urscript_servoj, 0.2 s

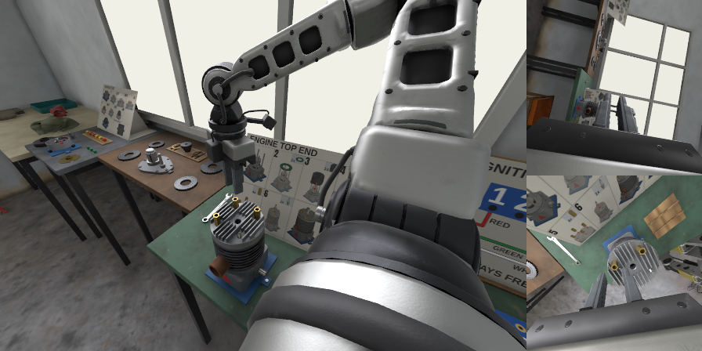R joints 0 129 -6 124 -59 64 138, 322 -358 254, 1 0 -100, -92 39 -1, 27. L joints 14 46 -2 84 -47 72 9, 480 269 219, 35 -93 0, 0 0 100, 13. Torso joints 485. Base. Head -60 34. Camera 84 -77 526, 41 -72 -57, -87 -50 0
servoj([-0.0068, 2.2563, -0.1014, 2.1640, -1.0235, 1.1213, 2.4048]) # right
rq_move(192) # right
servoj([0.2479, 0.8005, -0.0377, 1.4659, -0.8281, 1.2614, 0.1522]) # left
rq_move(226) # left
set_torso([0.485])
set_base([0.000, 0.000, 0.0000])
set_head([-1.0510, 0.6012])

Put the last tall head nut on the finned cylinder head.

servoj([0.0012, 2.2596, -0.0974, 2.1597, -1.0129, 1.1336, 2.3998]) # right
set_head([-1.0492, 0.6009])
